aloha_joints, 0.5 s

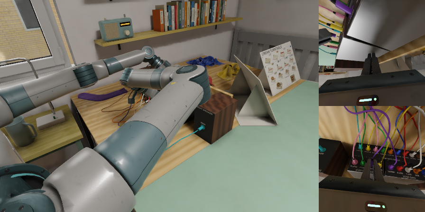R joints 95 4 -103 86 55 -88 105, 749 25 129, 64 -22 -74, 33 95 0, 10. L joints 86 9 -74 35 108 -62 -50, 890 -8 176, 29 -67 -68, 92 39 1, 3. Torso joints 668. Base. Camera 98 -420 595, 69 50 -53, 56 -83 -7
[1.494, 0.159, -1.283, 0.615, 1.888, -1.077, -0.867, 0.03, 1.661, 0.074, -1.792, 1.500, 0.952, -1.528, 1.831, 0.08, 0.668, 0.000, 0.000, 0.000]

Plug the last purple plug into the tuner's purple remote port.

[1.485, 0.139, -1.294, 0.578, 1.881, -1.090, -0.882, 0.05, 1.663, 0.080, -1.792, 1.546, 0.938, -1.556, 1.865, 0.00, 0.667, 0.000, 0.000, 0.000]
